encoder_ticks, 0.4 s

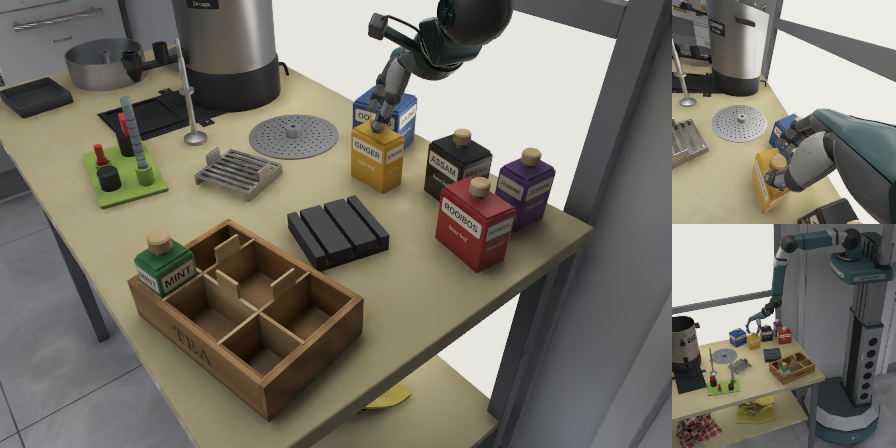R joints 7 86 87 -36 36, 625 -38 113, 23 33 -92, 82 -58 0, 35, tips 15 22 125, 24 72 125, 6 72 125. Torso joints 935. Camera 37 368 473, 68 -39 -62, -50 -87 -1
2129,3025,3043,1633,2459,35,15,22,125,24,72,125,6,72,125,935

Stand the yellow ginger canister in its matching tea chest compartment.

2129,3042,3027,1633,2459,20,15,30,125,24,63,125,6,64,125,935
